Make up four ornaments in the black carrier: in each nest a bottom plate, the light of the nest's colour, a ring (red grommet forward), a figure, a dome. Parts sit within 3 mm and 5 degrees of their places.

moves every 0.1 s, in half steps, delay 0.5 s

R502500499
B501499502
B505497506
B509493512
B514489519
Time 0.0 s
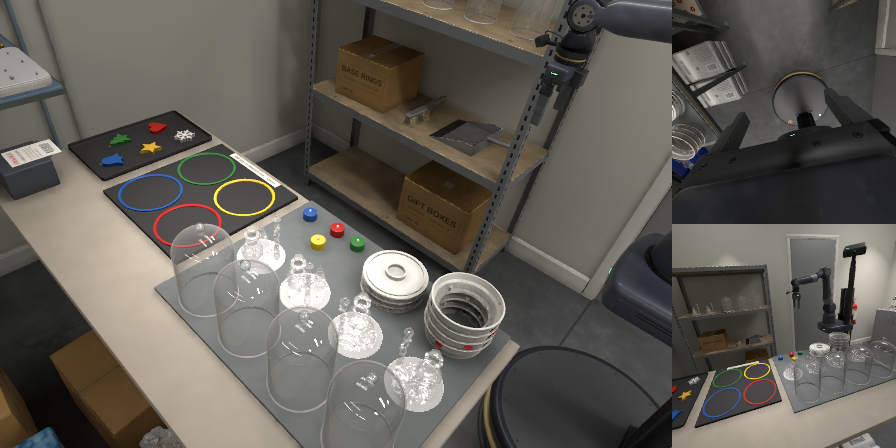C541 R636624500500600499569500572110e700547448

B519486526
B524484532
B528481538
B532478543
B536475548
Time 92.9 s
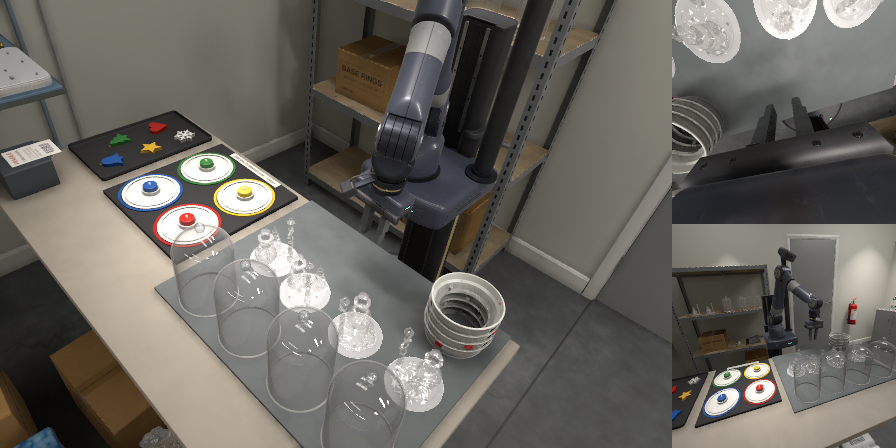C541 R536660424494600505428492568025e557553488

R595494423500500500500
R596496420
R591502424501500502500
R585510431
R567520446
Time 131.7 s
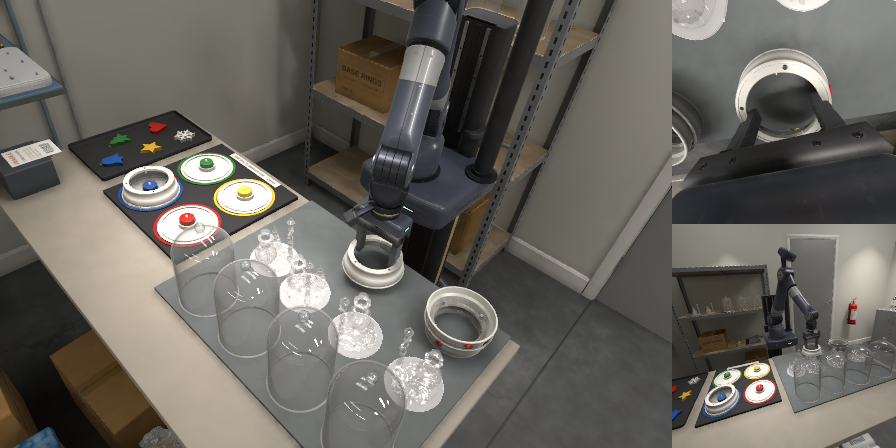C541 R536676431500600500424500566072e555555484

R400494581501540502500
R399498582502540499500
R399502582502542499500
R399504584501542502500
R399504584501542502500
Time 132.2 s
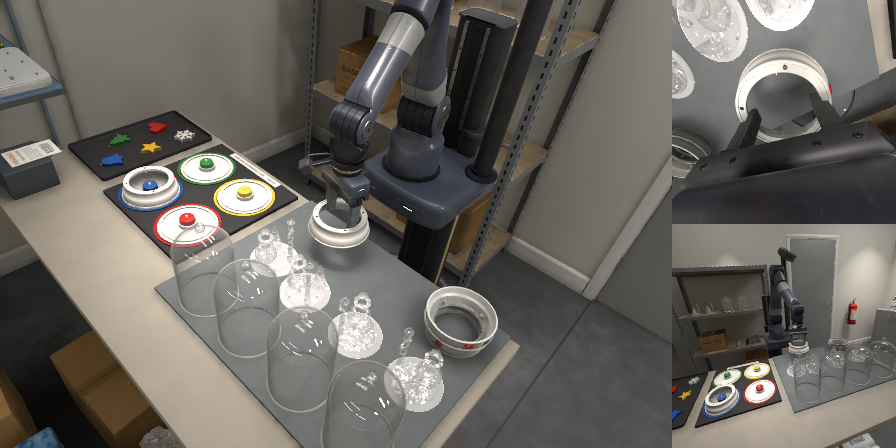C541 R516667447500600499450501587072e551551497

R399504582501542502500
R399504582503540501500
R399504582503540501500
R400504581501542502500
R400506581500542500500
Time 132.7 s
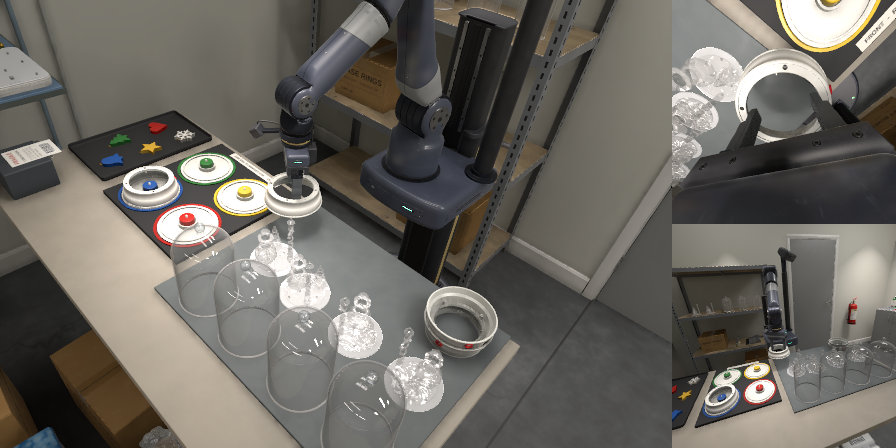C541 R488667468500600499487501599072e541551503

R400510581500542500500
R402514580501540502500
R403518578501540502500
R410530573501540502500
R418540566503536501500
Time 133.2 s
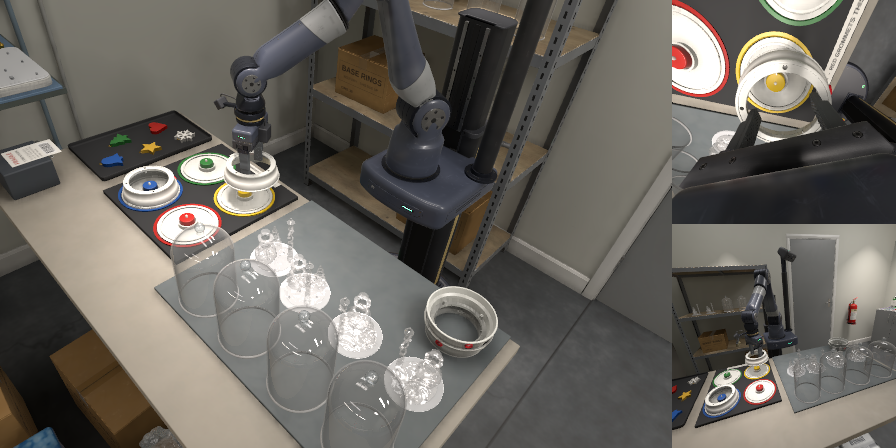C541 R461667490500600500526500597072e526556509

R446542544503528501500
R473540523501520502500
R490524508
hold
R502500499500500500500
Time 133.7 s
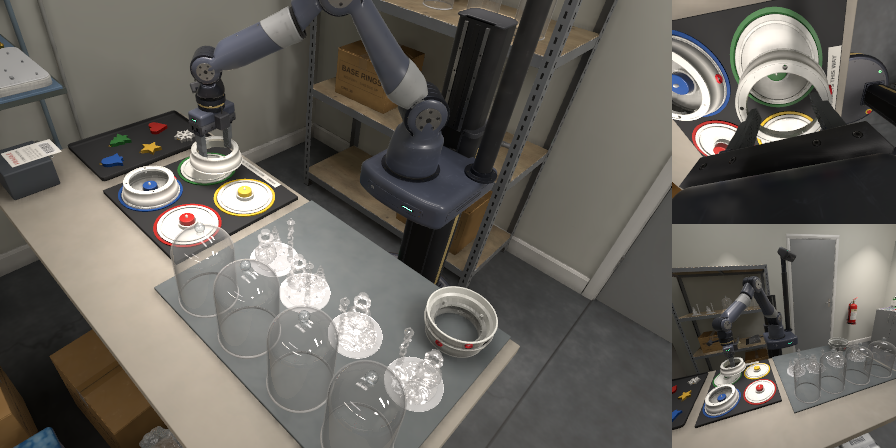C541 R435673510500600499560500580072e508568516

hold
hold
R502498499
hold
hold
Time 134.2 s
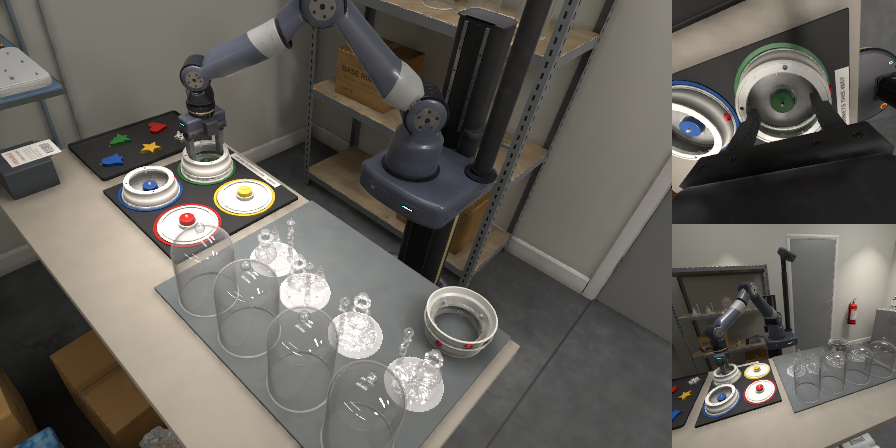C541 R429680515500600500569500572072e500576519

hold
hold
R502498499
hold
hold
hold
R503498501
hold
hold
R502498499
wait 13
R501502497500498500500
R500504496
R501508497
R502510499
R503510501
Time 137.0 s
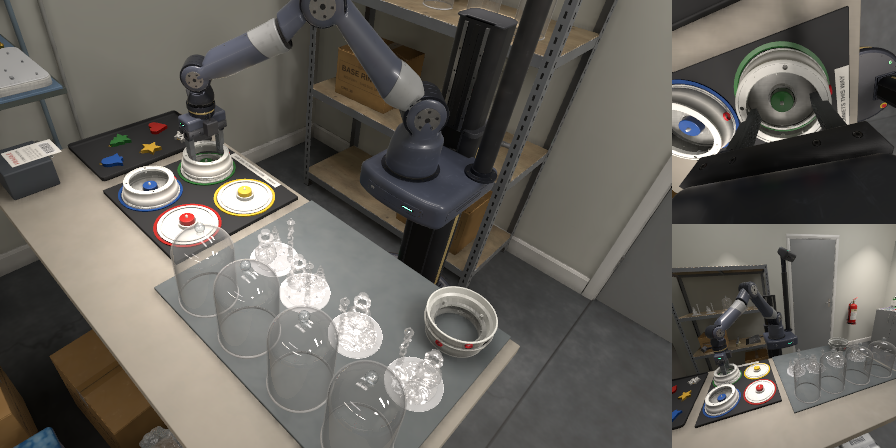C541 R429680515500600500569500572072e500576518

hold
hold
hold
hold
hold
